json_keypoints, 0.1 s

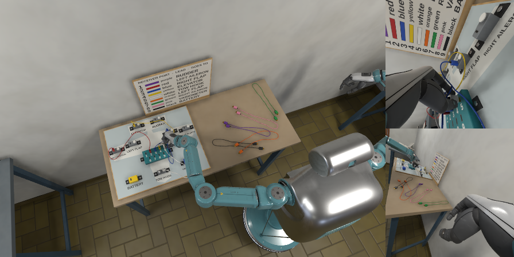R 471 -391 242, -4 31 -95, 75 63 18, 15, tips 15 26 124, 15 68 125, 6 44 74. L 575 623 59, -2 54 -84, -97 -22 -11, 4, tips 10 -30 124, 16 -54 126, 6 -45 63. Base. Camera 25 622 1356, 41 -13 -90, -33 -94 -2
{"right": {"points": [475.2, -427.7, 356.3, 457.7, -401.8, 239.2, 483.9, -379.7, 245.4], "thumb": [15.1, 26.0, 124.2], "index": [15.2, 67.9, 125.1], "middle": [6.3, 43.7, 74.1]}, "left": {"points": [578.1, 558.6, 160.2, 563.4, 620.3, 57.6, 587.0, 625.7, 60.4], "thumb": [9.9, -30.0, 124.4], "index": [16.1, -53.9, 126.3], "middle": [6.2, -44.7, 63.0]}, "base": [0.0, 0.0, 0.000]}

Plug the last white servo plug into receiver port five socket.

{"right": {"points": [475.7, -426.6, 356.8, 458.3, -400.7, 239.6, 484.3, -378.7, 245.7], "thumb": [15.3, 25.8, 123.7], "index": [15.2, 67.3, 125.1], "middle": [6.3, 44.0, 74.1]}, "left": {"points": [575.0, 561.0, 154.2, 563.0, 623.3, 51.9, 582.4, 627.6, 54.1], "thumb": [17.0, -51.8, 117.9], "index": [20.8, -32.0, 117.3], "middle": [6.2, -44.7, 62.9]}, "base": [0.0, 0.2, 0.000]}
